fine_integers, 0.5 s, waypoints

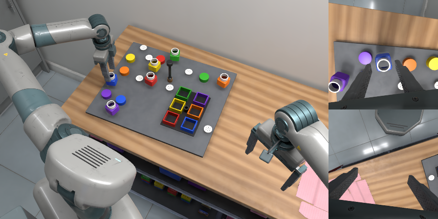R 509 -115 1098, 0 0 -100, 0 100 0, 128. L 392 628 902, 0 0 -100, 73 68 0, 60. Base. Camera 68 -253 1958, 31 46 -83, 81 -59 -2
50902,-11510,109813,-11,-31400,27,12800,39214,62804,90247,-12494,-28782,42,6014,0,0,0

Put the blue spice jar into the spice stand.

50942,-11473,109800,-11,-31399,48,12800,39305,62814,85800,-12618,-28745,-28,3714,1,1,-5
